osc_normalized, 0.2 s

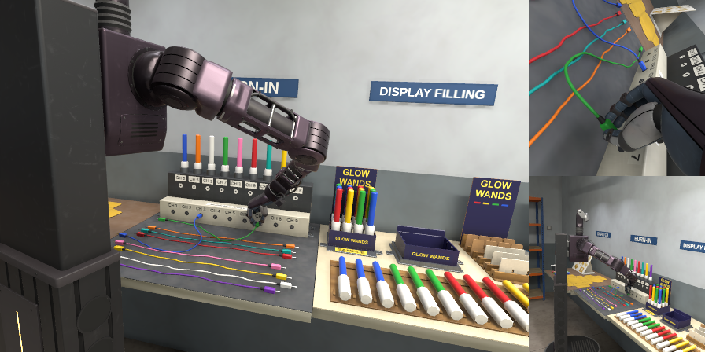R 476 -132 53, 22 6 -97, -24 97 1, 8, tips 12 28 104, 20 48 105, 5 49 105, -8 36 47, -18 35 42. Base. Camera -379 -569 421, 88 43 -20, 45 -89 5

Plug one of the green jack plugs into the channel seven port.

[0.025, 0.010, -0.040, -0.009, 0.007, 0.048, 1.00, 0.000, -0.013, 0.001, 0.002, 0.000, 0.002, 0.006, 0.000, -0.005, 0.000, 0.000, 0.000, 0.000, 0.000, 0.000, 0.000, 0.000, 0.000]
